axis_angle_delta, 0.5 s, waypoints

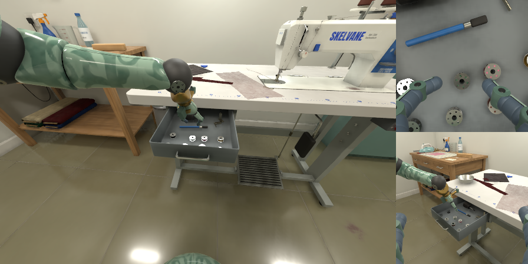R 367 -95 356, -7 99 -7, 100 8 4, 83, tips 0 -49 96, 0 49 97. L 289 353 69, 35 20 -91, 50 -87 0, 30, tips 0 21 97, 0 -20 97. Camera 88 68 308, 48 61 -62, 78 -62 0

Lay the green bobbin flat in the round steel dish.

right position: 0.0 0.0 0.0; rotation: 0.48 -0.85 0.21 0.1
left position: -0.5 -0.5 -5.7; rotation: 0.54 -0.40 -0.74 0.6; thumb: 0.0 0.0 0.0; index: 0.0 0.0 0.0
